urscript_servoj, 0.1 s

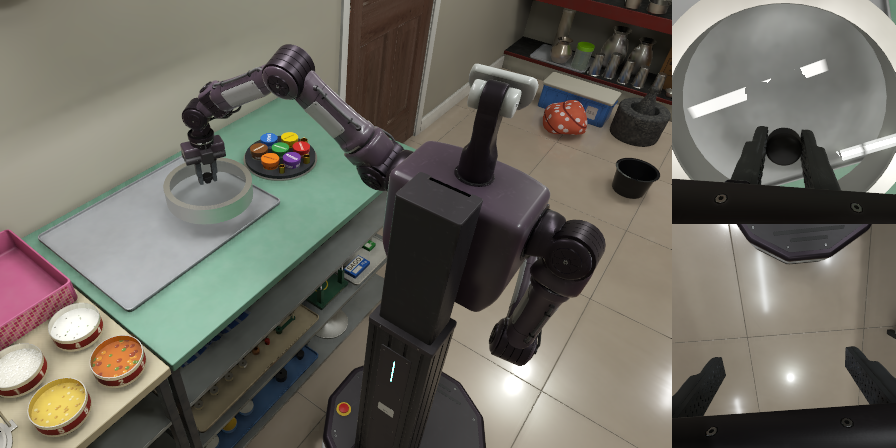R joints -10 -5 -16 118 -22 -111 35, 363 -89 732, 0 0 -100, 0 100 0, 110. L joints 24 141 -103 84 -24 50 -55, -55 726 926, -1 1 -100, 91 -42 -1, 29. Torso joints 632. Base. Camera -812 -277 1851, 60 43 -67, 61 -80 3
servoj([-0.1716, -0.0917, -0.2792, 2.0587, -0.3764, -1.9421, 0.6149]) # right
rq_move(0) # right
servoj([0.4111, 2.4599, -1.7966, 1.4731, -0.4245, 0.8724, -0.9553]) # left
rq_move(188) # left
set_torso([0.632])
set_base([0.000, 0.000, 0.0000])

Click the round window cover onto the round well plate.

servoj([0.3458, 2.4553, -1.6567, 1.4926, -0.4686, 0.8834, -0.8826]) # left
rq_move(211) # left
set_base([0.000, 0.000, -0.0001])
